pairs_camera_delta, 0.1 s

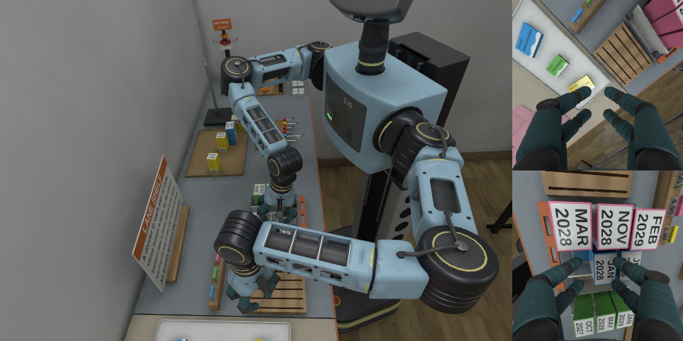R 59 136 908, -6 70 71, -100 -8 0, 41, tips 19 -28 131, 19 28 131, -19 28 131, -19 -29 131. L -1 264 649, 12 70 70, 74 -53 41, 17, tips 19 16 131, 19 -16 131, -19 -17 131, -19 16 131. Base. Camera 1656, -12 -71 -70

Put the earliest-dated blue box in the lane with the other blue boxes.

R: position x=-13 y=-38 z=+2 rotation rx=-0.4 ry=+7.2 rz=+6.5 grip=+1 thumb thumb_x=+0 thumb_y=-1 thumb_z=+0 index index_x=+0 index_y=+0 index_z=+0 middle middle_x=+0 middle_y=+0 middle_z=+0 ring ring_x=+0 ring_y=+0 ring_z=+0 | L: position x=+0 y=+0 z=+0 rotation rx=-0.1 ry=+0.0 rz=+0.0 grip=+1 thumb thumb_x=+0 thumb_y=+0 thumb_z=+0 index index_x=+0 index_y=+0 index_z=+0 middle middle_x=+0 middle_y=+1 middle_z=+0 ring ring_x=+0 ring_y=-1 ring_z=+0 | base forward=+0 left=+0 turn_left=+0.0
